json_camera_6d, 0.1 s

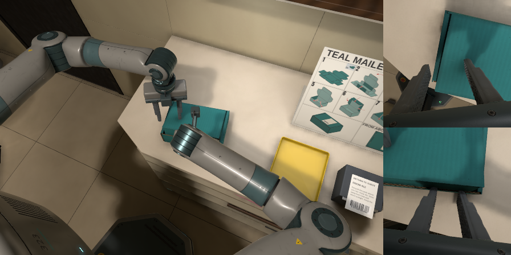R 37 58 919, 18 9 98, 95 22 -20, 36. L -78 -40 948, 1 51 86, 99 -10 4, 60. Base. Camera 934, -9 -44 -89
{"right": {"position": [0.037, 0.058, 0.919], "rotation": [0.238, -0.970, 0.049, 0.954, 0.225, -0.197], "gripper": 0.036}, "left": {"position": [-0.078, -0.040, 0.948], "rotation": [-0.102, -0.857, 0.505, 0.995, -0.095, 0.040], "gripper": 0.060}, "base": [0.000, 0.000, 0.000]}

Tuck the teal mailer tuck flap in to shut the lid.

{"right": {"position": [0.058, 0.062, 0.890], "rotation": [0.250, -0.960, 0.124, 0.958, 0.226, -0.178], "gripper": 0.036}, "left": {"position": [-0.079, -0.028, 0.955], "rotation": [-0.109, -0.855, 0.506, 0.994, -0.100, 0.046], "gripper": 0.060}, "base": [0.000, 0.000, 0.000]}
